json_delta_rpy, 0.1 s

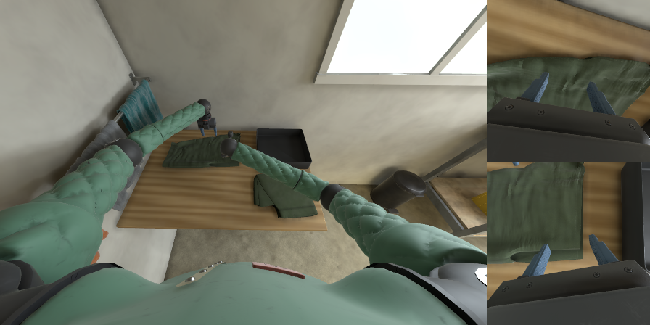R 779 68 871, 55 -1 -84, 21 -97 14, 75. L 975 235 848, 0 0 -100, 0 -100 0, 74. Base. Head 0 52. Camera 143 2 1605, 61 0 -79, 0 -100 0

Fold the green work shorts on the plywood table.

{"right": {"position": {"x": 0.5, "y": 7.2, "z": -0.3}, "rotation": {"roll": 0.5, "pitch": -0.2, "yaw": -0.5}}, "left": {"position": {"x": 0.2, "y": -0.2, "z": -0.4}}}
